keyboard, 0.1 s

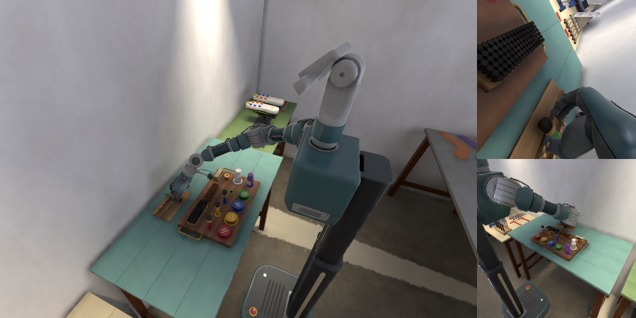R -274 906 769, -34 93 14, -40 -1 -92, 32, tips 15 24 124, 24 71 125, 7 71 125, -10 40 65, -21 39 59. Base. Camera 1754, 2 64 76, 100 -3 0

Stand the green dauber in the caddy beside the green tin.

> f5 ring 0 0 1
